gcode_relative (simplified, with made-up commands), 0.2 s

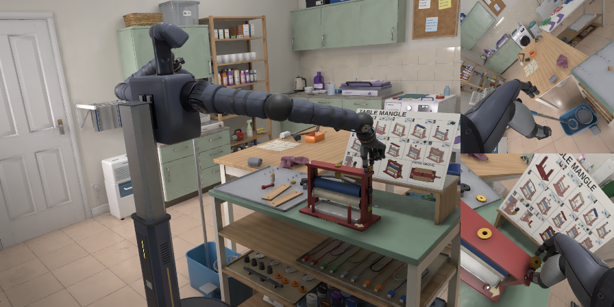R 471 -680 234, 0 0 -100, 99 11 0, 21, tips 16 22 124, 15 72 126, 6 44 74, -10 40 66, -21 39 60. L 410 345 512, 0 1 -100, -100 0 0, 75, tips 15 -2 125, 24 -92 125, 6 -92 126, -10 -40 66, -21 -40 59. Base. Camera -815 -1355 701, 63 73 -26, 74 -67 -8

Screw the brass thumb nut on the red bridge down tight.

T1 G91 G1 X-0.3 Y-0.5 Z0.0 A-0.1 B0.0 C2.4 S13.5
T1 M100 (thumb) 0.0 2.5 0.0
T1 M100 (index) 0.1 -2.8 0.0
T2 G91 G1 X0.0 Y0.0 Z0.0 A0.0 B0.0 C0.0 S75.4
